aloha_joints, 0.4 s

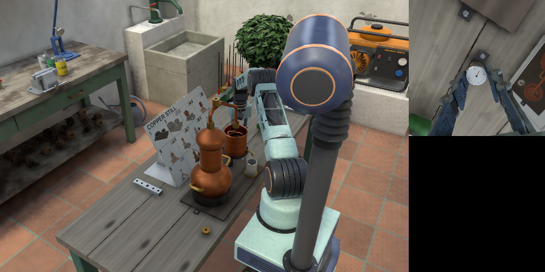R joints 51 64 2 59 -2 57 -5, 444 -502 815, 0 0 -100, 70 71 0, 34. Torso joints 351. Base. Camera -194 738 1787, 46 -68 -57, -84 -55 -2
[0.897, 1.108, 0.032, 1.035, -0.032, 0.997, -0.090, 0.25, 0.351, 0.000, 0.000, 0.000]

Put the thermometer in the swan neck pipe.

[0.896, 1.063, 0.032, 1.037, -0.029, 1.040, -0.090, 0.17, 0.351, 0.000, 0.000, 0.000]
